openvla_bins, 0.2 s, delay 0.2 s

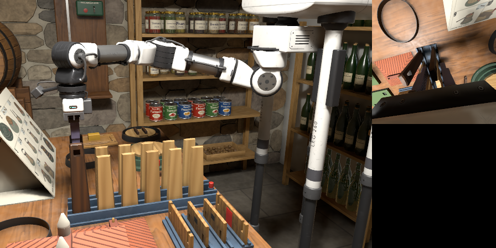R -289 47 886, -2 96 28, -31 -27 91, 32. Base. Camera 502, 2 -96 -29

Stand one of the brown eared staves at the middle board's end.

128 128 128 128 128 128 2 128 128 128
